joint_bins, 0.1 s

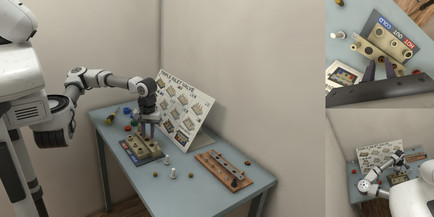R joints -67 97 78 131 78 94 66, 594 5 66, 1 0 -100, -75 66 0, 26. Torso joints 545. Base. Camera 208 -751 646, 46 75 -47, 86 -51 1

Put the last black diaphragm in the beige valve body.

138 130 128 123 130 128 132 60 128 128 128 128
